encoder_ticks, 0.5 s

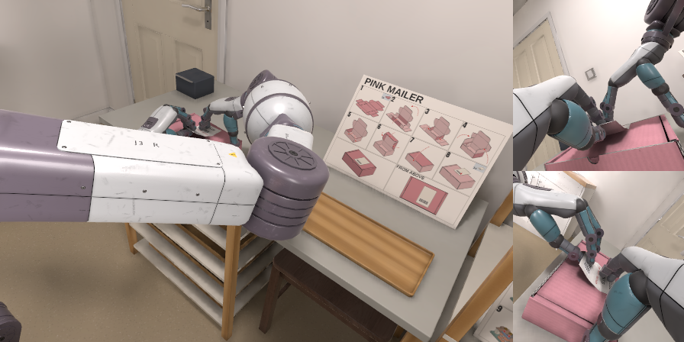R joints 100 36 -82 81 114 -54 -58, 784 -35 77, 0 16 -99, 4 99 16, 119, tips 22 -14 152, 30 130 153, 6 131 154. L joints 49 26 -55 116 -54 -73 86, 720 34 97, 81 4 -58, -55 -26 -79, 0, tips 22 -54 152, 31 -68 154, 5 -69 153. Torso joints 417. Base. Camera 135 -665 641, 64 47 -60, 64 -76 9
3184,2461,1115,2967,3341,1436,1389,119,22,-14,152,30,130,153,6,131,154,2610,2340,1421,3366,1435,1220,3028,0,22,-54,152,31,-68,154,5,-69,153,417,0,0,2048

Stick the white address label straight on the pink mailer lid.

3189,2456,1105,2962,3331,1433,1402,119,22,-14,152,30,130,154,5,126,155,2610,2340,1422,3363,1438,1221,3027,0,23,-65,148,30,-58,150,6,-66,152,417,0,0,2048
